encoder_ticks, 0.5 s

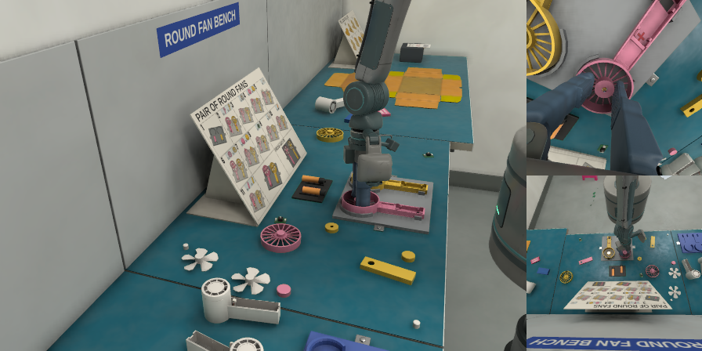R joints -3 49 120 26 16 -50, 454 51 33, -7 12 -99, -46 88 14, 33. Torso joints 256. Base. Camera 203 977 594, 43 -77 -46, -88 -47 -3
2016,2601,3419,2342,2232,1478,33,256,0,0,2048

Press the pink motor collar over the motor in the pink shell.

2006,2565,3427,2299,2259,1509,33,256,0,0,2048
